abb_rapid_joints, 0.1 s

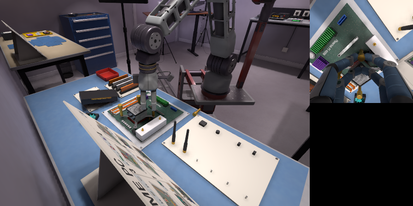R joints 48 22 101 0 57 -51, 674 -398 75, 1 -1 -100, 100 5 1, 11, tips 19 -13 146, 18 14 146, -18 6 143, -18 -5 143. Torso joints 260. Base. Camera 1159 -365 439, -81 -1 -59, -1 100 -1
MoveAbsJ [48.2,21.5,101.0,0.0,57.0,-51.3], vmax, fine, tool0;
g_MoveTo 11.0;
Set_thumb [18.9,-13.1,146.3];
Set_index [18.4,14.0,146.1];
Set_middle [-18.4,5.7,142.9];
Set_ring [-18.4,-4.9,143.0];
Set_torso [260.1];
Set_base [0.0,0.0,0.0];

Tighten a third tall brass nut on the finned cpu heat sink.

MoveAbsJ [48.9,20.7,102.2,0.3,56.4,-24.6], vmax, fine, tool0;
g_MoveTo 0.0;
Set_thumb [18.8,5.3,137.6];
Set_index [18.4,-10.2,134.7];
Set_middle [-18.4,-10.2,135.4];
Set_ring [-18.4,11.3,134.6];
